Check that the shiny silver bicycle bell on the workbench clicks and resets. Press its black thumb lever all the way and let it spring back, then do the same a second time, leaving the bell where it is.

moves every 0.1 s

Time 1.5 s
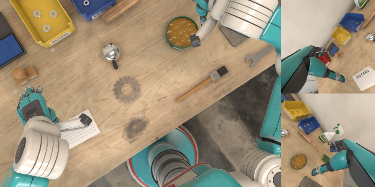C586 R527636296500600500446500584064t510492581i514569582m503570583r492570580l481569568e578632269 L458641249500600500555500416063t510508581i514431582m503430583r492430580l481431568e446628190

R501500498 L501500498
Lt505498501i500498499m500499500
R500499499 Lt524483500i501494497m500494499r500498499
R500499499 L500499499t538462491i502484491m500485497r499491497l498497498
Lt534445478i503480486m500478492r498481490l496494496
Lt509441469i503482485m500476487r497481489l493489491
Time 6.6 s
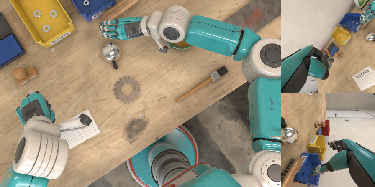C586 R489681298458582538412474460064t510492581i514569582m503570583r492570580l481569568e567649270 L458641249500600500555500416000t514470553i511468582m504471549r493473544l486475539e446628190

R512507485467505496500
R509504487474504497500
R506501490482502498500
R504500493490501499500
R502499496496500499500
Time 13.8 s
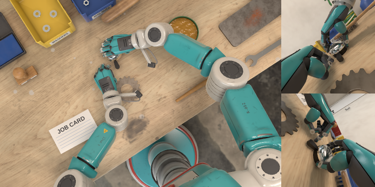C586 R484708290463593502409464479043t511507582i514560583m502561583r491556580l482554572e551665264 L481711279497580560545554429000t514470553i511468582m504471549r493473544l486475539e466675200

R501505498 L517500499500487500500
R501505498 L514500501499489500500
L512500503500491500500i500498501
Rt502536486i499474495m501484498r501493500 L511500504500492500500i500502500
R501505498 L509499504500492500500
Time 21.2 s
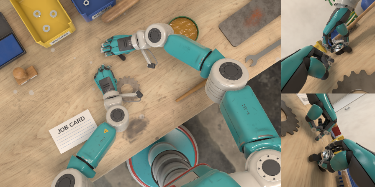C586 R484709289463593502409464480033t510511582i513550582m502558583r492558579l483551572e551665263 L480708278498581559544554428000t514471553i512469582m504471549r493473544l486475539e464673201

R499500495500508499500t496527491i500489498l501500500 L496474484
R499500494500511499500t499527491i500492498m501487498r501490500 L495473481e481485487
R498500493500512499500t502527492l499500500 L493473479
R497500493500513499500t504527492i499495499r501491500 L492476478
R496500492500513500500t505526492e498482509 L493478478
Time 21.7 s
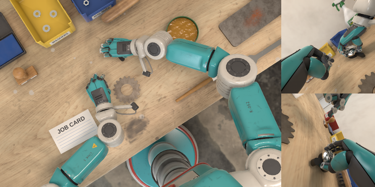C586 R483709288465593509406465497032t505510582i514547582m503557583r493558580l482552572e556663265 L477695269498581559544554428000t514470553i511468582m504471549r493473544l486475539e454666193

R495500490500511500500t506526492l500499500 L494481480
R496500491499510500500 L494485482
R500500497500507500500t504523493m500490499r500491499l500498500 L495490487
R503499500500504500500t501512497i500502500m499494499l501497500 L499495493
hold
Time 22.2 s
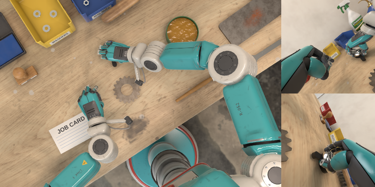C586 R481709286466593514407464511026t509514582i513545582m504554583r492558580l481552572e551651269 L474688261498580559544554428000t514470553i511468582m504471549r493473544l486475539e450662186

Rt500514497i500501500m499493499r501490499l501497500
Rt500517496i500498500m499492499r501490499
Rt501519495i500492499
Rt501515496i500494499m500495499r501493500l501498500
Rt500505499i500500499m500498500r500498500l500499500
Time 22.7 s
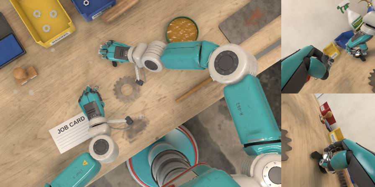C586 R481709286466593514407464512024t510514582i513543582m503554583r492557580l481551572e551651269 L474688262498580559544554428000t514470553i511468582m504471549r493473544l486475539e450662186

R502499498t500499500i500505500m500501500r500501500l500501500
Rt500496500i500507501m500503500r500503500l500504500
Rt500495500i500508501m500505500r500505500l500505500
Rt500481499i500518501m500516499r501511500l499512498
Rt500480499i500519500m499513499r500510500l500515495
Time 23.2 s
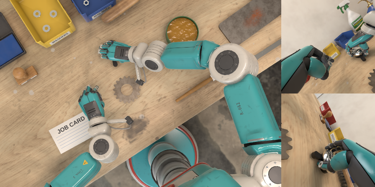C586 R482709287466593514407465512040t510508582i514554583m504561584r492564580l480558572e551651269 L474688262498580559544554428000t514470553i511468582m504471549r493473544l486475539e450662186

hold
Rt501484497i500507499r500502500l501505497
Rt502485496
Rt502485495
Rt502485495
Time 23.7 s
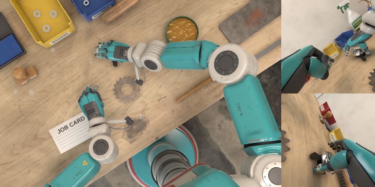C586 R481708287466593514407465512063t509497582i514569582m503570582r492570580l481567569e551650269 L474688261498580559544554428000t514470553i511468582m504471549r493473544l486475539e450662186

Rt502486494l500502499
Rt503488495
R502501497
hold
Rt502499499
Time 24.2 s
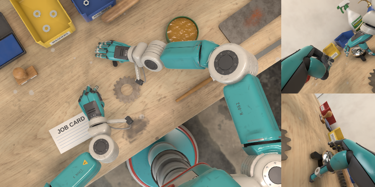C586 R481709287467593514407465512064t510485578i514569582m503570582r492570580l481569568e551650269 L474688262498580559544554428000t514470553i511468582m504471549r493473544l486475539e450662186

R502497497t502501501
R503494497t502503501
R505488497t501504502
R508481497t499505502
R515473497t498505502
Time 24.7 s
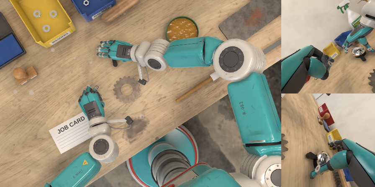C586 R484703286466593514407465512064t511489580i514569582m503570582r492570580l481569568e552645270 L474688262498580559544554428000t514470553i511468582m504471549r493473544l486475539e450662186

R521467498
R524466499
R525469499
R523473499t500501501
R520477499
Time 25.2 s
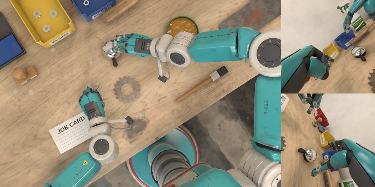C586 R496687286466593514407464512064t510492581i514569582m503570582r492570580l481569568e564629271 L475688262498580559544554428000t514470553i511468582m504471549r493473544l486475539e450662186

R512486499
hold
hold
hold
hold
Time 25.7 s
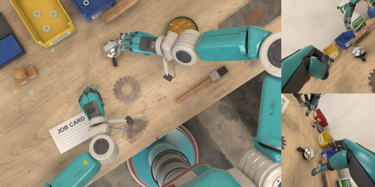C586 R498685287466593514407465512064t510492581i514569582m503570582r492570580l481569568e568627270 L474688262498580559544554428000t514470553i511468582m504471549r493473544l486475539e450662186

R501499498
hold
hold
hold
hold
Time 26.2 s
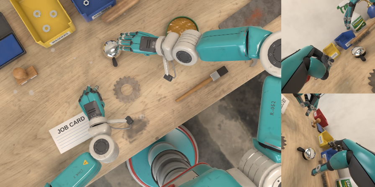C586 R498685287466593514407465512064t510492581i514569582m503570582r492570580l481569568e568627270 L475688262498580559544554428000t514470553i511468582m504471549r493473544l486475539e450662186

done
